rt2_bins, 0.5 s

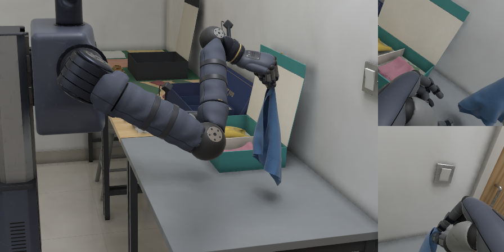R 606 -63 1165, 47 24 -85, 79 -55 27, 0, tips 15 40 125, 17 53 126, 6 45 63, -10 43 56, -22 42 51. L 485 78 976, 59 -70 -40, -76 -65 0, 25, tips 15 -20 124, 15 -74 126, 7 -44 74, -10 -40 66, -21 -39 59. Base. Camera -38 -1567 1556, 25 92 -31, 97 -25 2

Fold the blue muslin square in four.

0 128 128 128 128 128 128 255 128 128 128 128 128 128 128 128 128 128 128 128 128 128 128 128 128 128 128 128 128 190 128 128 128 128 128 128 128 128 128 128 128 128 128 128 128 128 128 128
